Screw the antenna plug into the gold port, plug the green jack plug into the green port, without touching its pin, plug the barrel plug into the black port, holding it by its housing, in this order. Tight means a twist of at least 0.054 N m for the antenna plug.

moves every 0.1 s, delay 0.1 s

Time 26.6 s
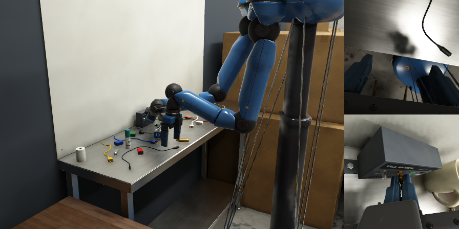C516 R469641704477553582536427558008e561593662 L500635593493600504552500585094e574601563

R500502499493500503500
R499504499479500512500
R499505498467499520500
R499505497461500524500
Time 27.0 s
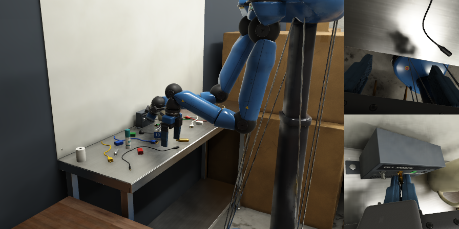C516 R469641704472562573542439567008e565595664 L499635592494600504552500585094e574601563

R498504497459501525500
R498504496461501524500
R498503496463501523500
R498502496465501521500
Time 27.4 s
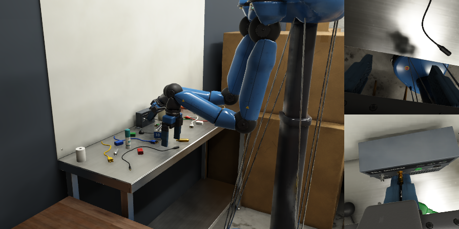C516 R468641702444578529552506585008e579599669 L500635592493600504552500585094e574601563

R498501496467501519500
R499501497468501519500
R499501497469501518500
R499500497471501516500
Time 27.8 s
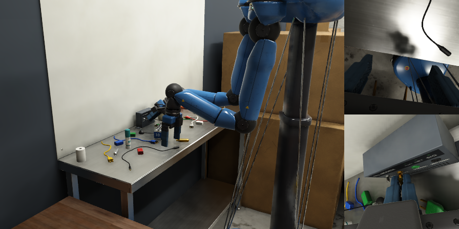C516 R467641701421560492540562567008e586601671 L500635593493600504552500585094e574601563

R499500498482501510500
hold
R500502499499500500500
hold
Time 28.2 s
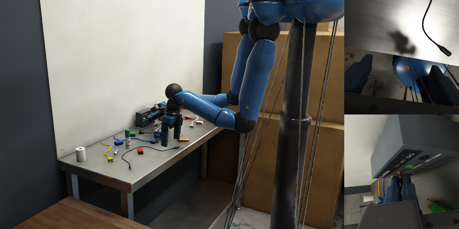C516 R467640701412542478529584547008e586600673 L499635592493600504552500585094e574601563

hold
R500500500500500500500
hold
hold
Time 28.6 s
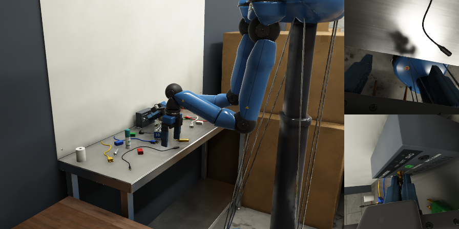C516 R467640701412542478528584546008e586600673 L499635592493600504552500585094e574601563

hold
R500500500500500500510
R500500500500500500507
hold
hold
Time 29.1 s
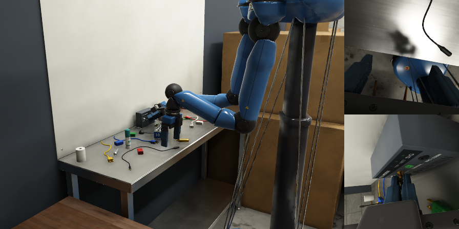C516 R467640701412542478528584546008e586600673 L499635592494600504552500585094e574601563

hold
hold
hold
R500501500508500494500
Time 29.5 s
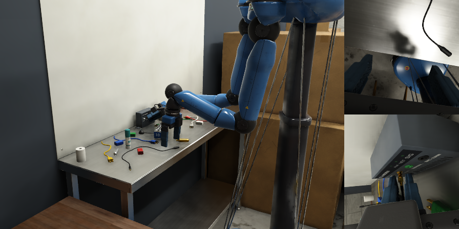C516 R467640701412542478528584546015e586600673 L499635592494600504552500585094e574601563

R500503500519500487500
R501502500526500483500
R502502501529500482500
R501501503531500481500
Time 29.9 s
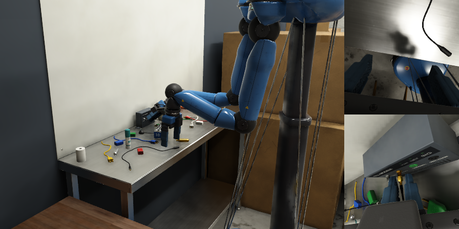C516 R467642701423563494543559569015e586601671 L499635592494600504552500585094e574601563

R501501504533500479500
R502501504535500478500
R502500504537500477500
R502500504540500475500
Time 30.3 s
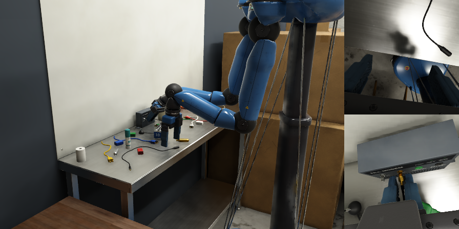C516 R468642702446578531552502585015e580600669 L499635592494600504552500585094e574601563

R502499504542500474500
R502498503540500475500
R502497502534500479486
R501498501520500487500
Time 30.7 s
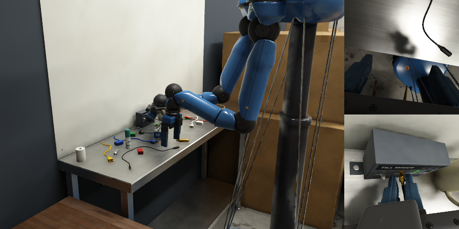C516 R469641704472560575541437566015e566596664 L499635592494600504552500585094e574601563

R501499500
hold
hold
hold
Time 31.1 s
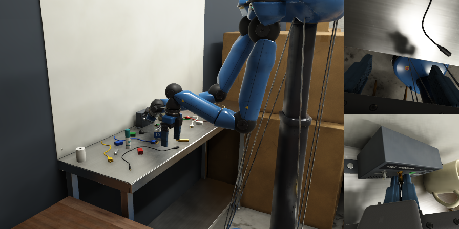C516 R469641704476553582536427558008e561593662 L500635593493600504552500585094e574601563

R500502499497500501500
R500503499485500509500
R499504498471500517500
R499505497463500523500
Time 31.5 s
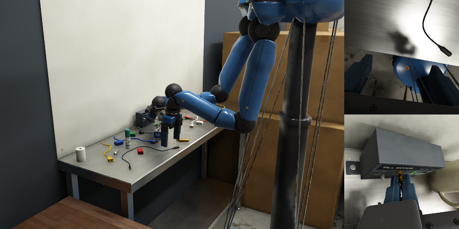C516 R469641704471562573542440568008e563595663 L499635592494600504552500585094e574601563

R498504496459500525500
R498503496459500524500
R498503496462501523500
R498502496464502522500
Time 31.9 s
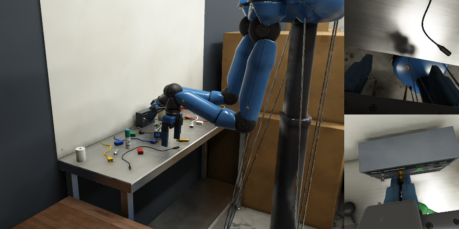C516 R468641702443578527551508585008e577599669 L500635592493600504552500585094e574601563

R499501496466501520500
R499501497467501519500
R499500497469501519500
R499500497470501518500
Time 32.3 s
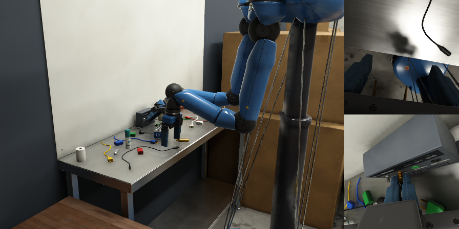C516 R467641701421560490540563566008e585600671 L500635592493600504552500585094e574601563

R500500498477501513510
R500501499489501505507
hold
hold
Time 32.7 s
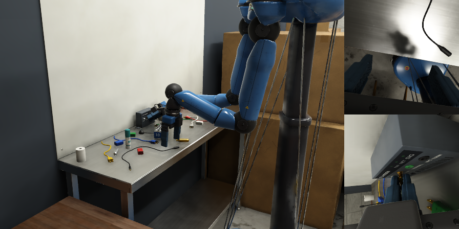C516 R467641701412542477528584546013e585600673 L499635592494600504552500585094e574601563

R500499501
hold
R501500501507500496500
R501502500519500488500
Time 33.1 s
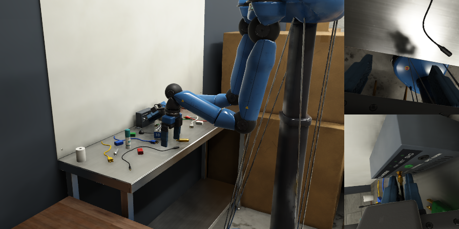C516 R467641701413544478530583548015e585600673 L499635592494600504552500585094e574601563

R501502501527500483500
R501501502530500481500
R501501502531500480500
R501501503533500479500
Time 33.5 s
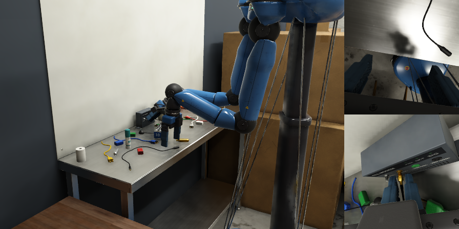C516 R467642701428569501546547575015e585600671 L499635592494600504552500585094e574601563

R502501505536500478500
R502500505538500477500
R503500504540500475500
R503499504541500474500
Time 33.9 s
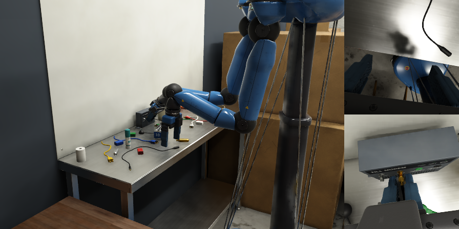C516 R468642703453577543552484584015e577599668 L499635592494600504552500585094e574601563

R502498503539500475500
R501497502534500479485
R501498501520500488500
hold
